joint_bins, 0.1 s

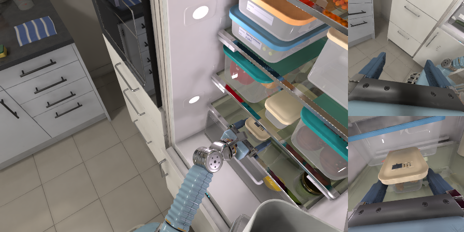R joints 64 -32 6 88 127 -40 45, 133 -656 226, 1 -98 -20, -100 0 -1, 94. L joints -14 -14 -33 90 38 90 106, 380 303 75, 37 -82 -43, -86 -48 17, 94. Torso joints 141. Camera -60 -216 938, 48 -28 -83, -53 -84 -3

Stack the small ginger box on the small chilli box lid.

128 128 128 128 128 128 128 255 128 128 128 128 128 128 128 255 128
